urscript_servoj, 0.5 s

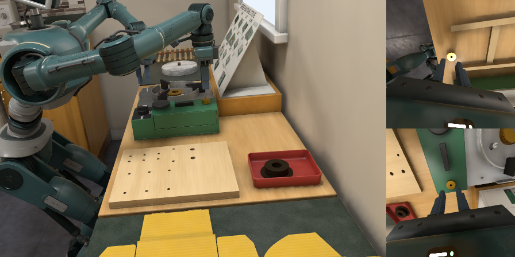R joints 103 32 -90 76 -81 100 -133, 538 -186 154, 0 -1 -100, 3 100 -1, 25. L joints 127 56 -125 132 -77 75 133, 333 216 67, -1 0 -100, 91 -41 -1, 25. Torso joints 252. Base. Camera 407 -1280 506, 7 91 -41, 99 -11 -8
servoj([1.8038, 0.5658, -1.5769, 1.3319, -1.4084, 1.7401, -2.3298]) # right
rq_move(196) # right
servoj([2.2082, 0.9797, -2.1817, 2.2977, -1.3425, 1.3110, 2.3234]) # left
rq_move(196) # left
set_torso([0.252])
set_base([0.000, 0.000, 0.0000])

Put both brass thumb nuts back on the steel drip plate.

servoj([1.7576, 0.5766, -1.5843, 1.3536, -1.4311, 1.6964, -2.4240]) # right
rq_move(159) # right
servoj([2.1189, 0.9783, -2.1800, 2.2971, -1.4281, 1.2782, 2.3621]) # left
rq_move(159) # left
set_torso([0.251])
